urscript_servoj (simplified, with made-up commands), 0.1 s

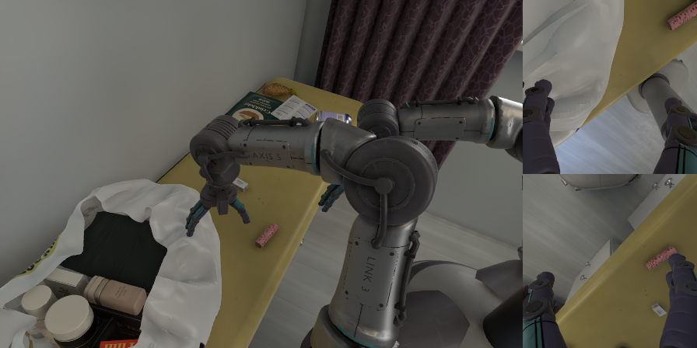R joints 151 -4 55 87 -23 -74 -32, 274 33 190, 0 0 -100, 0 100 0, 83, tips 0 -50 96, 8 49 97, -8 49 97. L joints 159 -16 -40 106 27 -69 42, 282 279 185, 0 0 -100, -4 -100 0, 83, tips 0 49 96, 8 -49 97, -8 -49 97. Torso joints 78. Camera -68 365 637, 68 -29 -68, -32 -94 9
right: servoj([2.6283, -0.0616, 0.9587, 1.5112, -0.3981, -1.2921, -0.5526])
right: rq_move(0)
right: set_thumb([0.000, -0.050, 0.096])
right: set_index([0.008, 0.049, 0.097])
right: set_middle([-0.008, 0.049, 0.097])
left: servoj([2.7818, -0.2819, -0.6924, 1.8507, 0.4708, -1.2086, 0.7382])
left: rq_move(0)
left: set_thumb([0.000, 0.049, 0.096])
left: set_index([0.008, -0.049, 0.097])
left: set_middle([-0.008, -0.049, 0.097])
set_torso([0.078])

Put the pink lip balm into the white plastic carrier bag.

left: servoj([2.7789, -0.3024, -0.5536, 1.8571, 0.4706, -1.1450, 0.7191])
left: rq_move(40)
left: set_thumb([0.000, 0.039, 0.096])
left: set_index([0.008, -0.039, 0.097])
left: set_middle([-0.008, -0.039, 0.097])
